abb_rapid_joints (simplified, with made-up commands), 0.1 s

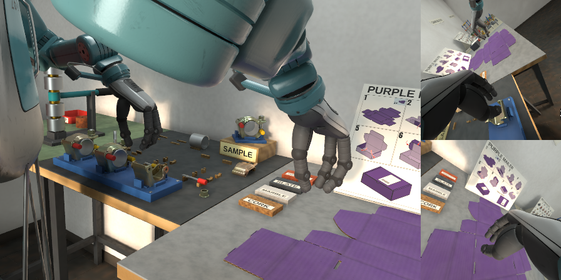R joints 55 49 -69 103 33 -64 58, 520 -242 147, 0 0 -100, 100 0 0, 17, tips 15 31 124, 21 62 126, 4 63 125. L joints 30 48 -62 132 27 -65 32, 332 108 127, 0 0 -100, -74 67 0, 22, tips 15 -28 124, 23 -65 126, 7 -66 125. Torso joints 400. Base. Camera 158 -627 335, 42 87 -25, 91 -42 6
T_ROB_R: MoveAbsJ [55.0,49.5,-69.0,103.3,33.4,-64.1,58.0], v10, fine, tool0;
T_ROB_R: g_MoveTo 16.6;
T_ROB_R: Set_thumb [15.0,31.3,124.0];
T_ROB_R: Set_index [21.2,62.4,125.6];
T_ROB_R: Set_middle [3.9,63.2,125.5];
T_ROB_L: MoveAbsJ [30.1,47.5,-61.9,132.2,26.7,-65.3,31.8], v10, fine, tool0;
T_ROB_L: g_MoveTo 22.0;
T_ROB_L: Set_thumb [15.2,-28.3,124.2];
T_ROB_L: Set_index [23.5,-65.1,125.5];
T_ROB_L: Set_middle [7.0,-65.6,125.3];
Set_torso [399.8];
Set_base [0.0,0.0,0.0];

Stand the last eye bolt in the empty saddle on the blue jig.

T_ROB_R: g_MoveTo 17.2;
T_ROB_R: Set_thumb [15.1,31.0,124.0];
T_ROB_R: Set_index [21.1,62.7,125.5];
T_ROB_R: Set_middle [3.9,63.8,125.4];
T_ROB_L: MoveAbsJ [30.1,47.6,-61.9,132.1,26.7,-65.2,31.8], v10, fine, tool0;
T_ROB_L: g_MoveTo 22.1;
T_ROB_L: Set_thumb [15.6,-28.2,124.2];
T_ROB_L: Set_index [23.5,-64.8,125.5];
T_ROB_L: Set_middle [6.9,-65.6,125.3];
Set_base [0.0,0.0,0.2];
